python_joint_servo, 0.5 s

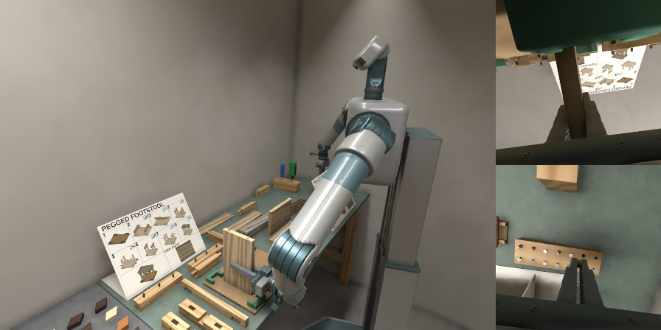R joints 48 92 -109 73 121 -34 -18, 219 -814 99, 0 0 -100, -33 -94 0, 6. L joints 39 48 -121 94 -82 -80 -38, 496 259 115, 94 -35 1, 35 94 0, 18. Torso joints 929. Base. Camera 192 1148 823, 27 -91 -31, -96 -28 1
right.servo_j([0.830, 1.613, -1.899, 1.266, 2.115, -0.596, -0.306])
right.gripper.move(0.006)
left.servo_j([0.678, 0.833, -2.114, 1.641, -1.424, -1.398, -0.658])
left.gripper.move(0.018)
torso.move(0.929)
base.move(0.000, 0.000, 0.000)

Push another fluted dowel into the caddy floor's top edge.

right.servo_j([0.956, 1.714, -1.782, 1.654, 1.656, -0.797, 0.151])
right.gripper.move(0.000)
left.servo_j([0.687, 0.834, -2.124, 1.647, -1.417, -1.395, -0.658])
left.gripper.move(0.000)
